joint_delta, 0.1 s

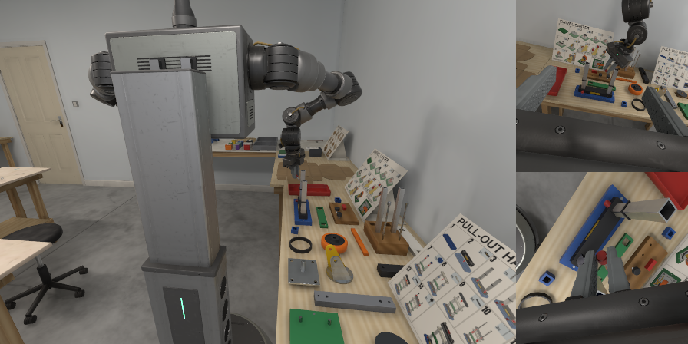R joints 82 44 -122 126 -65 -45 -64, 411 -328 978, 30 -13 -94, 74 -59 32, 14. L joints 82 47 -119 111 12 25 -113, 469 72 1188, 0 -99 -16, -100 0 0, 110. Torso joints 933. Base. Camera -641 -292 1353, 94 13 -33, 13 -99 -2

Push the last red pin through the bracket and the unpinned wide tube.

R525311441498393589661486 L499500499500501500498500 T501
